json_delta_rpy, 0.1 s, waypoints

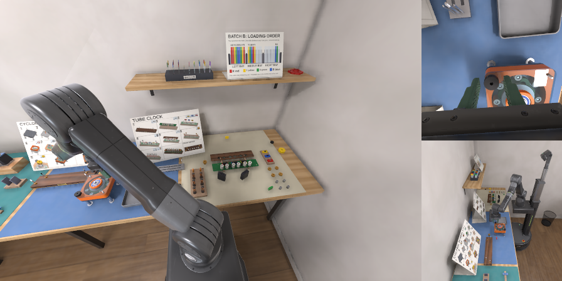R 432 449 109, -1 -1 -100, -100 -2 1, 40. Base. Head -9 41. Camera -86 -10 723, 74 -11 -66, -15 -99 0

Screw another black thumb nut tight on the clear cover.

{"arm": {"position": {"x": -0.2, "y": -0.4, "z": 0.0}, "rotation": {"roll": 0.0, "pitch": 0.1, "yaw": 14.0}}, "base": {"forward": 0.1, "left": -0.2, "turn_left": 0.0}, "head": {"pan": 0.2, "tilt": 0.0}}
